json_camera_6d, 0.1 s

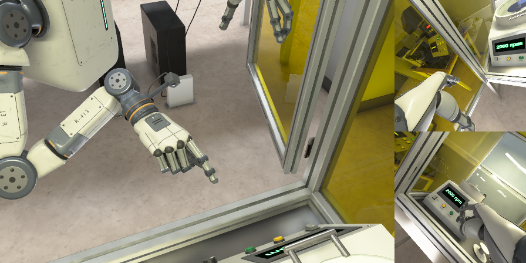R -15 86 692, 33 90 29, 54 7 -84, 0, tips 32 78 95, 28 110 122, 6 40 64, -10 38 59, -22 37 55. L 108 -199 707, 0 73 68, -91 -28 30, 96, tips 15 12 123, 21 -106 124, 4 -106 125, -13 -107 122, -28 -104 102. Camera 659, 0 -73 -68
{"right": {"position": [-0.015, 0.086, 0.692], "rotation": [0.771, -0.435, 0.465, 0.542, 0.066, -0.838], "gripper": 0.000, "thumb": [0.032, 0.078, 0.095], "index": [0.028, 0.110, 0.122], "middle": [0.006, 0.040, 0.064], "ring": [-0.010, 0.038, 0.059], "little": [-0.022, 0.037, 0.055]}, "left": {"position": [0.108, -0.199, 0.707], "rotation": [-0.410, 0.624, -0.665, -0.912, -0.280, 0.300], "gripper": 0.096, "thumb": [0.015, 0.012, 0.123], "index": [0.021, -0.106, 0.124], "middle": [0.004, -0.106, 0.125], "ring": [-0.013, -0.107, 0.122], "little": [-0.028, -0.104, 0.102]}}

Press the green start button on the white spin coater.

{"done": true}
